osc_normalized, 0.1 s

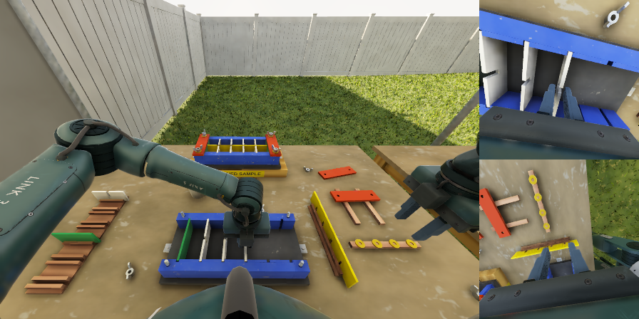R 298 -366 217, 1 0 -100, -100 0 -1, 36. L 331 -17 62, 0 0 -100, -1 -100 0, 17. Base. Head 0 38. Camera 116 0 535, 79 0 -62, 0 -100 0

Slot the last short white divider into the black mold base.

[0.000, 0.000, 0.000, 0.000, 0.000, 0.000, 0.34, 0.000, 0.000, 0.031, 0.000, 0.000, 0.000, 0.69, 0.000, 0.000, 0.000, 0.000, 0.000]
